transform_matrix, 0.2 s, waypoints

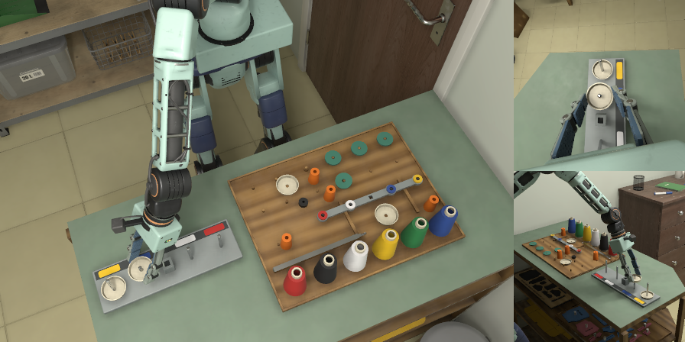R 530 -398 90, 12 -43 -90, -96 -28 0, 56. Base. Camera 993 -283 1221, -45 17 -87, 38 93 -2
matrix: 0.250 -0.960 0.125 0.530 -0.860 -0.280 -0.427 -0.398 0.445 0.000 -0.895 0.090; gripper: 0.056
base: 0.000 0.000 0.000

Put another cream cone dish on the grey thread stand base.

matrix: 0.251 -0.960 0.125 0.530 -0.859 -0.280 -0.429 -0.398 0.447 0.000 -0.895 0.059; gripper: 0.053
